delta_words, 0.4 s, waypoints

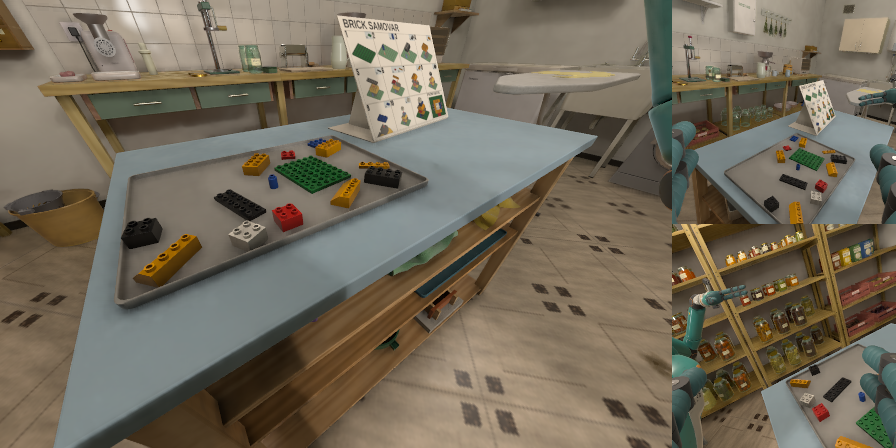R 143 -100 315, -95 11 -30, -26 28 92, 119, tips 0 -69 146, 12 67 147, -12 67 147. L -319 -155 -21, 29 7 95, 96 -4 -29, 126, tips 0 75 145, 12 -74 147, -12 -74 147. Base. Head -46 38. Camera 981, 0 61 79, 100 0 0

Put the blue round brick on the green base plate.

R left 75 down 15 near 5 tipaway 3 ccw 6 tipright 10 close 28t500513499i500482499m500482499 L right 0 B500500500
